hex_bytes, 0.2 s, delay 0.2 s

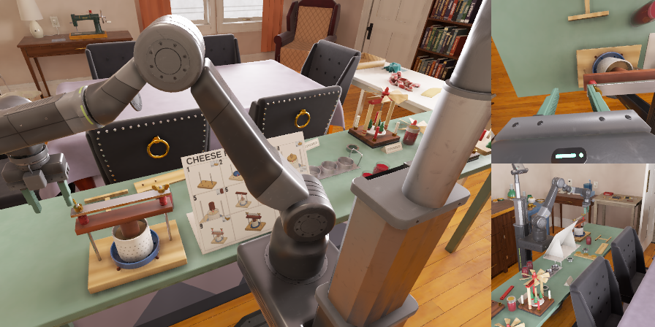R -455 480 524, 0 100 0, 92 0 38, 55. Base. Camera 731, 1 56 83, 100 -1 0

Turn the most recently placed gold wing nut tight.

72689E80080A7F86817ED800800800
